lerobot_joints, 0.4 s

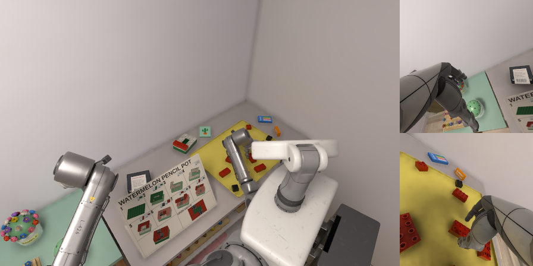R joints 14 -2 31 108 -48 -111 71, 378 -527 841, 0 0 -100, -48 -88 0, 27, tips 14 20 134, 16 81 136, 7 47 80, -11 43 71. L joints 62 70 -29 124 71 -98 59, 606 297 1238, 0 0 -100, -100 0 0, 104, tips 9 10 133, 25 -112 135, 6 -113 135, -11 -113 131. Torso joints 761. Base. Camera 17 417 1913, 46 -57 -68, -79 -62 -1
{"right_j1.pos": 13.5, "right_j2.pos": -1.6, "right_j3.pos": 31.5, "right_j4.pos": 107.7, "right_j5.pos": -48.3, "right_j6.pos": -110.5, "right_j7.pos": 71.0, "right_grip.pos": 26, "right_thumb_x.pos": 13.6, "right_thumb_y.pos": 20.4, "right_thumb_z.pos": 134.0, "right_index_x.pos": 16.3, "right_index_y.pos": 81.2, "right_index_z.pos": 135.7, "right_middle_x.pos": 7.0, "right_middle_y.pos": 47.0, "right_middle_z.pos": 80.0, "right_ring_x.pos": -10.6, "right_ring_y.pos": 43.4, "right_ring_z.pos": 71.3, "left_j1.pos": 62.2, "left_j2.pos": 70.1, "left_j3.pos": -28.5, "left_j4.pos": 124.2, "left_j5.pos": 71.1, "left_j6.pos": -98.3, "left_j7.pos": 59.1, "left_grip.pos": 100, "left_thumb_x.pos": 8.8, "left_thumb_y.pos": 10.0, "left_thumb_z.pos": 133.1, "left_index_x.pos": 24.9, "left_index_y.pos": -112.4, "left_index_z.pos": 134.9, "left_middle_x.pos": 6.5, "left_middle_y.pos": -112.6, "left_middle_z.pos": 135.3, "left_ring_x.pos": -11.3, "left_ring_y.pos": -113.2, "left_ring_z.pos": 131.3, "t1.pos": 761.5, "forward.pos": 0.0, "left.pos": 0.0, "turn_left.pos": 0.0}

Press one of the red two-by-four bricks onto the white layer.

{"right_j1.pos": 11.6, "right_j2.pos": -1.3, "right_j3.pos": 30.0, "right_j4.pos": 106.3, "right_j5.pos": -46.3, "right_j6.pos": -109.4, "right_j7.pos": 74.0, "right_grip.pos": 17, "right_thumb_x.pos": 14.9, "right_thumb_y.pos": 26.4, "right_thumb_z.pos": 134.0, "right_index_x.pos": 16.4, "right_index_y.pos": 72.4, "right_index_z.pos": 135.8, "right_middle_x.pos": 6.9, "right_middle_y.pos": 47.0, "right_middle_z.pos": 79.6, "right_ring_x.pos": -10.6, "right_ring_y.pos": 43.9, "right_ring_z.pos": 71.3, "left_j1.pos": 62.2, "left_j2.pos": 70.1, "left_j3.pos": -28.5, "left_j4.pos": 124.2, "left_j5.pos": 71.0, "left_j6.pos": -98.3, "left_j7.pos": 59.1, "left_grip.pos": 100, "left_thumb_x.pos": 8.8, "left_thumb_y.pos": 10.0, "left_thumb_z.pos": 133.1, "left_index_x.pos": 24.9, "left_index_y.pos": -112.4, "left_index_z.pos": 134.9, "left_middle_x.pos": 6.5, "left_middle_y.pos": -112.6, "left_middle_z.pos": 135.3, "left_ring_x.pos": -11.3, "left_ring_y.pos": -113.2, "left_ring_z.pos": 131.3, "t1.pos": 761.7, "forward.pos": 0.0, "left.pos": -0.1, "turn_left.pos": 0.0}
